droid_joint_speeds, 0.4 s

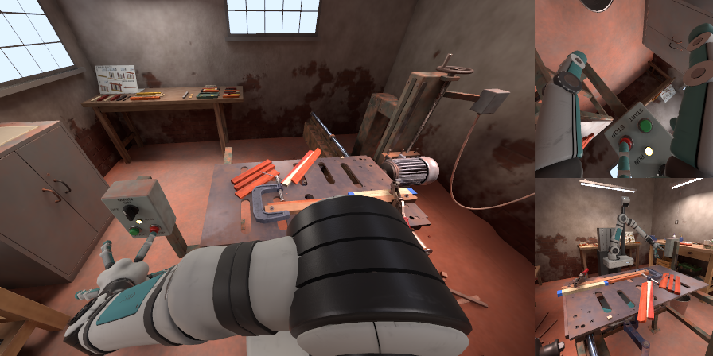R joints -80 11 119 -76 41 127, 313 528 101, 71 37 -60, 64 2 77, 158, tips 0 -90 147, 112 -36 129, 53 72 147, -53 73 147, -111 -36 130. Torso joints 474. Base. Head -7 40. Camera 25 178 630, 76 -9 -64, -12 -99 0

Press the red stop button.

[0.04, 0.01, -0.01, -0.02, -0.03, -0.01, 0.00, 0.000, 0.000, 0.000, 0.000, 0.000, 0.000, 0.000, 0.000, 0.000, 0.000, 0.000, 0.000, 0.000, 0.000, 0.000, 0.000, 0.000, 0.000, 0.000, 0.00, 0.00]
